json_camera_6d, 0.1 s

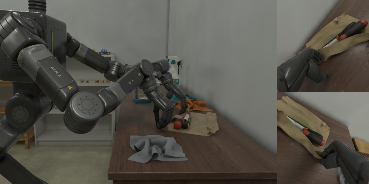R 88 125 872, -13 95 27, 91 22 -34, 0, tips 15 36 125, 20 51 126, 4 49 126, -13 47 122, -27 49 109. L 171 91 1085, -15 97 21, -93 -21 29, 50, tips 15 -15 125, 21 -79 125, 4 -80 125, -12 -80 121, -28 -82 109. Base. Camera 1108, 1 -98 -18
{"right": {"position": [0.088, 0.125, 0.872], "rotation": [0.385, -0.202, 0.900, 0.914, 0.220, -0.342], "gripper": 0.000, "thumb": [0.015, 0.036, 0.125], "index": [0.020, 0.051, 0.126], "middle": [0.004, 0.049, 0.126], "ring": [-0.013, 0.047, 0.122], "little": [-0.027, 0.049, 0.109]}, "left": {"position": [0.171, 0.091, 1.085], "rotation": [-0.327, 0.151, -0.933, -0.933, -0.209, 0.293], "gripper": 0.050, "thumb": [0.015, -0.015, 0.125], "index": [0.021, -0.079, 0.125], "middle": [0.004, -0.080, 0.125], "ring": [-0.012, -0.080, 0.121], "little": [-0.028, -0.082, 0.109]}, "base": [0.000, 0.000, 0.000]}

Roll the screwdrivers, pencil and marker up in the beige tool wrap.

{"right": {"position": [0.085, 0.127, 0.870], "rotation": [0.345, -0.206, 0.916, 0.929, 0.214, -0.302], "gripper": 0.001, "thumb": [0.017, 0.060, 0.115], "index": [0.019, 0.037, 0.120], "middle": [0.005, 0.042, 0.122], "ring": [-0.013, 0.047, 0.122], "little": [-0.028, 0.049, 0.109]}, "left": {"position": [0.160, 0.092, 1.084], "rotation": [-0.294, 0.153, -0.944, -0.944, -0.204, 0.261], "gripper": 0.050, "thumb": [0.015, -0.014, 0.125], "index": [0.021, -0.079, 0.125], "middle": [0.004, -0.079, 0.125], "ring": [-0.012, -0.080, 0.121], "little": [-0.028, -0.081, 0.110]}, "base": [0.000, 0.000, 0.000]}
